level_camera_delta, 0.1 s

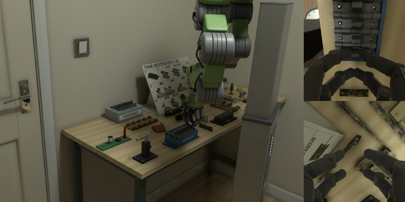R 383 522 1925, 0 100 0, 100 0 -1, 29, tips 18 -22 146, 18 23 147, -18 22 147, -18 -22 147. L 213 592 1401, 0 100 -1, -72 0 69, 6, tips 18 12 146, 18 -10 146, -18 -5 146, -18 5 146. Base. Camera 658, 1 33 95, 100 -3 0

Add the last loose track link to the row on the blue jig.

R500500500t500500500i500500500m500500500r500500500 L500501501500500500494t500485493i500522489m500523487r500477487
